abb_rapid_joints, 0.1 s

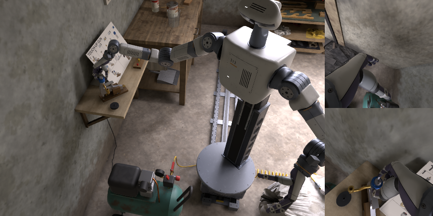R joints 22 50 27 63 42 -71 4, 517 -713 168, 16 21 -96, 77 -64 -1, 24, tips 15 19 124, 15 74 125, 6 43 74, -10 40 66, -21 39 59. L joints -4 55 33 125 -118 82 -73, 492 411 352, 61 -64 -47, -45 -76 46, 96, tips 15 12 123, 21 -106 124, 4 -106 125, -13 -107 122, -28 -104 102. Torso joints 812. Base. Camera 984 483 1215, -42 -53 -74, -76 65 -3
T_ROB_R: MoveAbsJ [21.7,49.7,27.5,62.6,42.1,-70.8,4.3], vmax, fine, tool0;
T_ROB_R: g_MoveTo 24.4;
T_ROB_R: Set_thumb [15.4,19.3,124.5];
T_ROB_R: Set_index [15.4,74.1,125.2];
T_ROB_R: Set_middle [6.4,43.2,73.7];
T_ROB_R: Set_ring [-9.7,40.0,65.9];
T_ROB_R: Set_little [-21.4,39.2,59.2];
T_ROB_L: MoveAbsJ [-3.8,55.4,32.8,125.4,-118.0,81.7,-73.3], vmax, fine, tool0;
T_ROB_L: g_MoveTo 96.0;
T_ROB_L: Set_thumb [15.1,12.0,123.1];
T_ROB_L: Set_index [21.1,-105.7,124.2];
T_ROB_L: Set_middle [4.0,-106.2,125.3];
T_ROB_L: Set_ring [-12.5,-106.9,121.5];
T_ROB_L: Set_little [-28.1,-104.4,102.2];
Set_torso [812.2];
Set_base [0.0,0.0,0.0];

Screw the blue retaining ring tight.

T_ROB_R: MoveAbsJ [34.0,55.4,18.7,42.9,59.3,-74.3,-27.3], vmax, fine, tool0;
T_ROB_R: g_MoveTo 19.6;
T_ROB_R: Set_thumb [15.4,23.3,124.5];
T_ROB_R: Set_index [15.4,70.1,125.2];
T_ROB_R: Set_middle [6.4,43.2,73.9];
T_ROB_R: Set_little [-21.2,39.3,59.3];
